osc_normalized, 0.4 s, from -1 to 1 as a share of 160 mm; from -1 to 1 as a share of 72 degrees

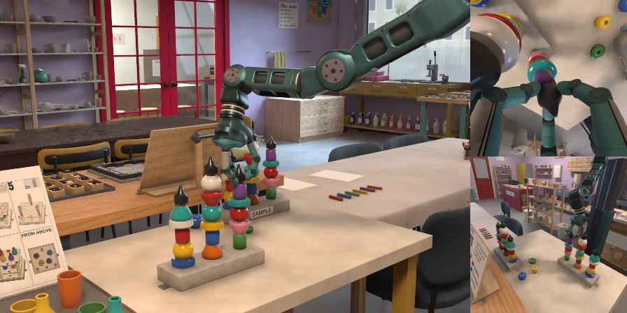R 544 310 234, 14 -21 -97, 54 -80 25, 26, tips 0 -21 151, 19 11 152, -19 11 152. Base. Camera -686 929 549, 88 -44 -19, -45 -89 -1

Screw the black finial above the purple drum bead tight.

[-0.004, -0.003, 0.001, -0.001, 0.004, 0.260, 0.59, 0.000, -0.162, 0.080, 0.187, 0.116, 0.129, -0.194, 0.116, 0.128, 0.000, 0.000, 0.000]
